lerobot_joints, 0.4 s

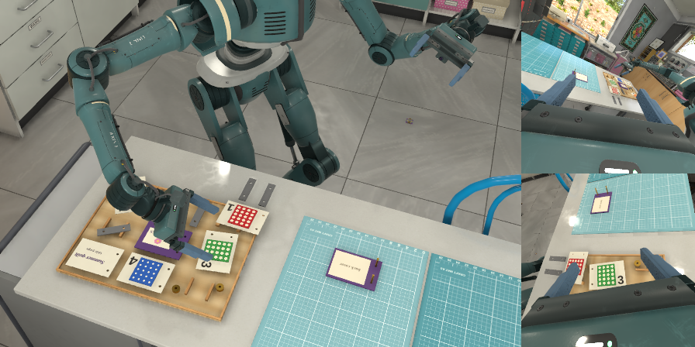R joints 45 92 -65 80 -31 58 -83, 433 -500 138, 48 59 -65, 73 -68 -7, 110. L joints 24 20 11 106 -80 88 -27, 464 168 288, 23 -97 -7, -92 -24 32, 110. Torso joints 342. Base. Camera 1073 -884 1136, -52 43 -74, 63 78 0
{"right_j1.pos": 44.9, "right_j2.pos": 92.2, "right_j3.pos": -64.5, "right_j4.pos": 79.8, "right_j5.pos": -31.2, "right_j6.pos": 58.1, "right_j7.pos": -82.8, "right_grip.pos": 100, "left_j1.pos": 24.2, "left_j2.pos": 20.0, "left_j3.pos": 11.2, "left_j4.pos": 106.4, "left_j5.pos": -79.7, "left_j6.pos": 87.6, "left_j7.pos": -27.4, "left_grip.pos": 100, "t1.pos": 341.8, "forward.pos": 0.0, "left.pos": 0.0, "turn_left.pos": 0.0}

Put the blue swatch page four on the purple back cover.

{"right_j1.pos": 60.6, "right_j2.pos": 98.2, "right_j3.pos": -85.2, "right_j4.pos": 74.3, "right_j5.pos": -29.8, "right_j6.pos": 56.5, "right_j7.pos": -86.1, "right_grip.pos": 100, "left_j1.pos": 24.3, "left_j2.pos": 20.1, "left_j3.pos": 11.2, "left_j4.pos": 106.4, "left_j5.pos": -79.7, "left_j6.pos": 87.6, "left_j7.pos": -27.3, "left_grip.pos": 100, "t1.pos": 341.1, "forward.pos": 0.0, "left.pos": 0.2, "turn_left.pos": 0.0}
